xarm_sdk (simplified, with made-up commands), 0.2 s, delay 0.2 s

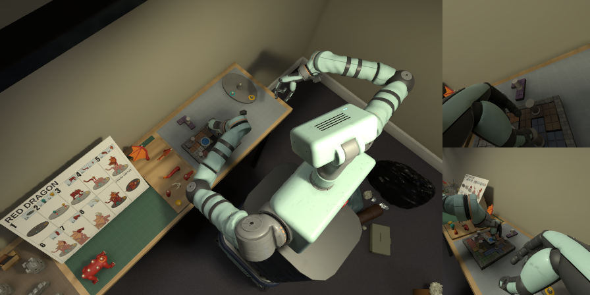R 341 -283 221, -26 56 -79, 91 42 0, 13, tips 13 21 105, 13 58 106, 5 37 62. L 480 -54 68, 12 -17 -98, -88 -47 -3, 13, tips 12 -22 104, 13 -58 105, 5 -36 62. Base. Camera 88 426 1265, 24 -33 -91, -72 -69 6
right.set_servo_cartesian([341.5, -282.5, 221.5, -179.9, -38.2, 114.9])
right.set_gripper_position(140)
right.move_thumb(12.9, 21.3, 104.8)
right.move_index(13.3, 57.7, 105.9)
right.move_middle(5.2, 36.7, 62.1)
left.set_servo_cartesian([480.1, -53.6, 68.5, -178.4, -12.0, -62.5])
left.set_gripper_position(135)
left.move_thumb(12.5, -21.6, 104.4)
left.move_index(12.7, -57.9, 105.3)
left.move_middle(4.9, -36.1, 61.6)
base.move(0.0, 0.0, 0.0)

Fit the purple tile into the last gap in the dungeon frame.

right.set_servo_cartesian([342.1, -281.8, 221.5, -179.8, -38.1, 114.8])
right.move_thumb(13.0, 21.1, 104.8)
right.move_index(13.2, 57.6, 105.9)
right.move_middle(5.6, 36.2, 61.7)
left.set_servo_cartesian([567.3, -14.3, 80.2, -179.5, -23.3, -62.4])
left.set_gripper_position(128)
left.move_thumb(12.6, -21.1, 104.4)
left.move_index(12.7, -56.9, 105.3)
left.move_middle(4.7, -36.4, 62.1)
